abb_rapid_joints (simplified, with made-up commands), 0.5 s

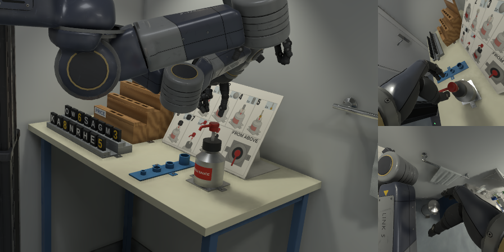R joints 2 111 -73 79 71 -102 73, 491 62 436, 0 0 -100, 100 0 0, 96, tips 15 -12 123, 21 106 124, 4 106 125, -13 107 122, -28 104 102. L joints -39 75 73 81 -110 -101 80, 458 302 237, 0 -1 -100, 59 -81 1, 40, tips 17 -16 124, 24 -71 126, 5 -70 125, -10 -43 57, -22 -41 52. Torso joints 628. Base. Camera 68 -1006 589, 23 93 -29, 97 -22 8
T_ROB_R: MoveAbsJ [2.0,111.3,-73.4,79.3,71.4,-101.6,73.3], v10, fine, tool0;
T_ROB_R: g_MoveTo 96.0;
T_ROB_R: Set_thumb [14.9,-12.0,123.1];
T_ROB_R: Set_index [21.1,105.6,124.2];
T_ROB_R: Set_middle [3.9,106.3,125.3];
T_ROB_R: Set_ring [-12.6,106.7,121.6];
T_ROB_R: Set_little [-28.2,104.3,102.2];
T_ROB_L: MoveAbsJ [-39.3,75.3,72.7,81.4,-109.6,-100.8,80.0], v10, fine, tool0;
T_ROB_L: g_MoveTo 40.1;
T_ROB_L: Set_thumb [16.7,-15.7,124.4];
T_ROB_L: Set_index [23.5,-71.2,125.6];
T_ROB_L: Set_middle [4.8,-70.4,125.4];
T_ROB_L: Set_ring [-10.1,-42.5,57.3];
T_ROB_L: Set_little [-21.9,-40.9,52.1];
Set_torso [628.3];
Set_base [0.0,0.0,0.0];

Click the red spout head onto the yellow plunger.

T_ROB_R: MoveAbsJ [1.9,111.2,-73.5,79.2,71.3,-101.5,73.3], v10, fine, tool0;
T_ROB_L: MoveAbsJ [-47.9,80.3,72.0,94.7,-118.3,-100.5,72.5], v150, fine, tool0;
T_ROB_L: g_MoveTo 79.5;
T_ROB_L: Set_thumb [15.4,1.0,124.5];
T_ROB_L: Set_index [23.5,-93.8,125.5];
T_ROB_L: Set_middle [5.9,-93.7,125.4];
T_ROB_L: Set_ring [-10.0,-41.7,63.6];
T_ROB_L: Set_little [-21.5,-39.7,56.9];
Set_base [0.0,-0.2,0.0];
